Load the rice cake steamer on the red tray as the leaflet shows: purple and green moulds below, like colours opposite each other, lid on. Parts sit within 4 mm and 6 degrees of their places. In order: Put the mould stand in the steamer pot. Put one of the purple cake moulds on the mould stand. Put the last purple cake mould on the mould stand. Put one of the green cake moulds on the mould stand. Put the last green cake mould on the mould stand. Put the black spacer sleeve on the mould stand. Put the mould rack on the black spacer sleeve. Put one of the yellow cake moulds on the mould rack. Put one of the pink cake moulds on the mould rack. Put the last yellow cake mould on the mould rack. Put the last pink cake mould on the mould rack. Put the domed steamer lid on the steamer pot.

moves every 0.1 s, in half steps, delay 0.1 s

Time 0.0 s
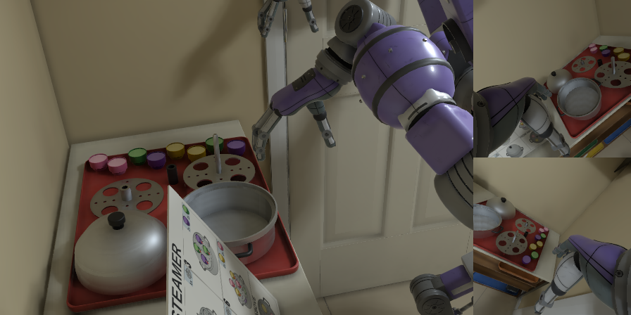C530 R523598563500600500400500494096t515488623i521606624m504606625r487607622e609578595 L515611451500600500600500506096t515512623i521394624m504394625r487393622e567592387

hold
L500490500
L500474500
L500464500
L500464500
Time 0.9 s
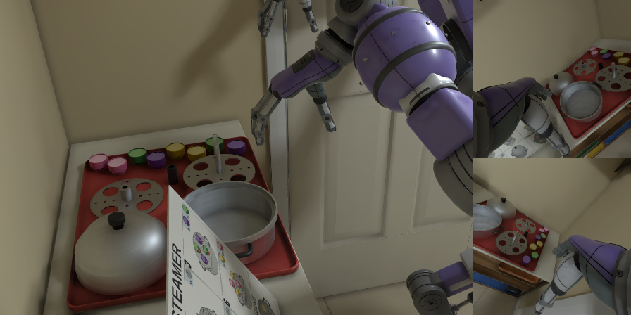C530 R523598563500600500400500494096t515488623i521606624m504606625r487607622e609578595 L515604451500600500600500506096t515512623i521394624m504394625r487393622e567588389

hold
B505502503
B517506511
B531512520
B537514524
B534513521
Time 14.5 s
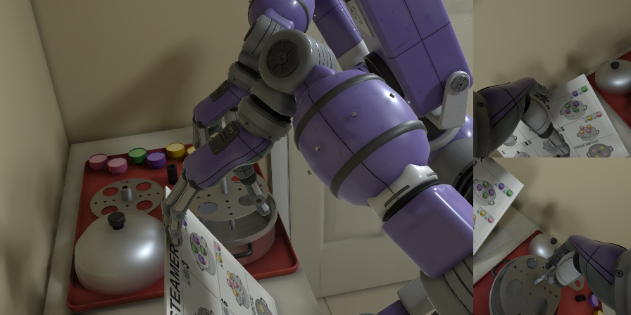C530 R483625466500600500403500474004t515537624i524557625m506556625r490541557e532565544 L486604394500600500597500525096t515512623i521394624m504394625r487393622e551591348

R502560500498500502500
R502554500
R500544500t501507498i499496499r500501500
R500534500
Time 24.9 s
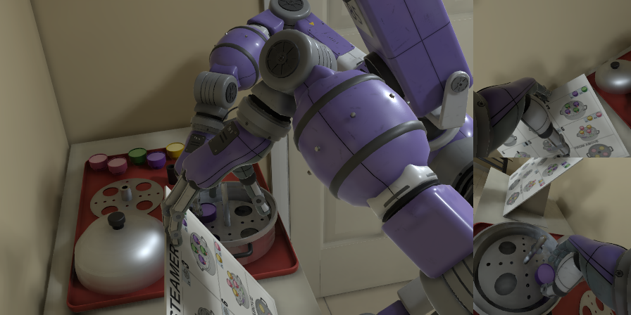C530 R471652475500600500452500412049t515514625i524578626m506578626r490542558e521590558 L486604394500600500597500525096t515512623i521394624m504394625r487393622e551592348

R464440565500488500500t500501500r500499506
R457454580500486500500r500499505
R454476587500488498500r500499504
R451488591502488498500
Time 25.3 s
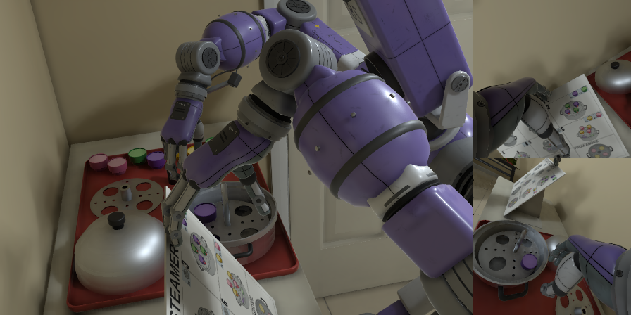C530 R464641489499600499460499409049t515515625i524578626m506579626r490541565e525594563 L486604394500600500597500525096t515512623i521394624m504394625r487393622e551592348

R449498595502488500500
R451506593502488500500
R451514593500488500500
R451520593502486500500
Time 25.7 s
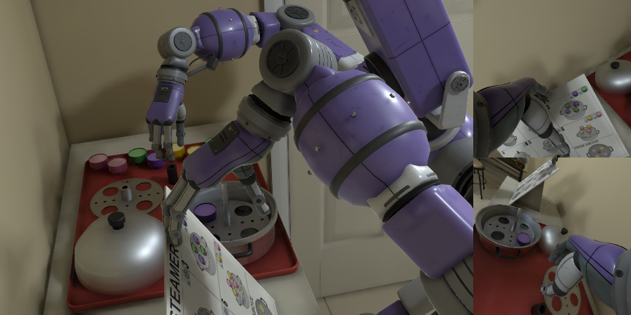C530 R454641509500600500468500405049t515515625i524578626m506579626r490540566e525599564 L486604394500600500597500525096t515512623i521394624m504394625r487393622e551592348

R452526589502488500500
R452530589502488500500
R455536581502488500500
R461538574502488500500
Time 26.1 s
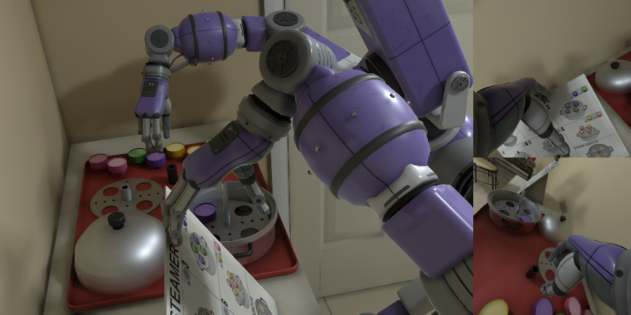C530 R444647528500600499477499403049t515515625i524578626m506579626r490540566e519601561 L486604394500600500597500525096t515512623i521394624m504394625r487393622e551592348

R467536559502492500500
R477530541502494500500
R488516520
R497506508
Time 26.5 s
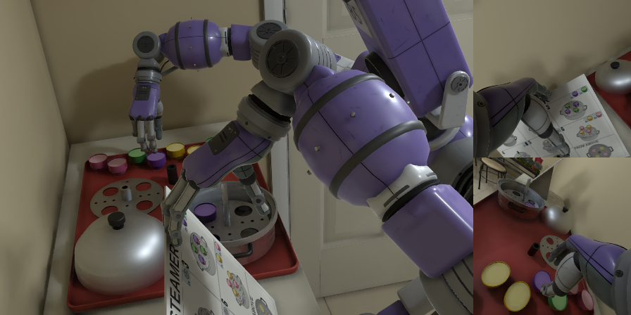C530 R438654539500600500483500402049t515515625i524578626m506579626r490540566e511605555 L486604394500600500597500525096t515512623i521394624m504394625r487393622e551592348

hold
hold
R498518500t500498500i500502500m500501500
R498536500
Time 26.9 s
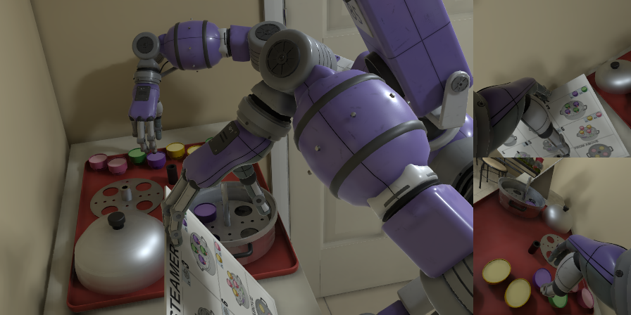C530 R438654539500600500482500402049t515515625i524578626m506579626r490540566e510605554 L486604394500600500597500525096t515512623i521394624m504394625r487393622e551591348

R498542500
R500534500
R500526500
R500518500
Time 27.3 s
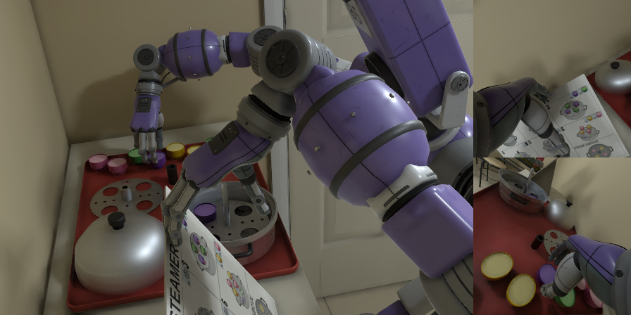C530 R438662539500600500483500402052t515513625i524580626m506580626r490540566e510608554 L486604394500600500597500525096t515512623i521394624m504394625r487393622e551592348

R500510500
hold
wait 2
Rt500506500i500495500m500494500
hold
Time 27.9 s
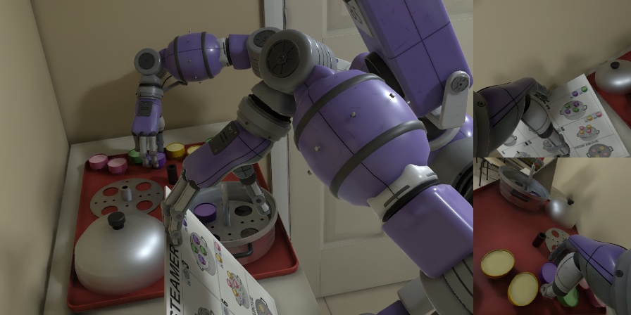C530 R438664539500600500482500402052t515513625i524580626m506580626r490540566e510609555 L486604394500600500597500525096t515512623i521394624m504394625r487393622e551592348

Ri500495500m500494500
Rt500505500i500494500m500494500
Rt500499500i500494500m500499500
Rt500502499i499499499m500498499
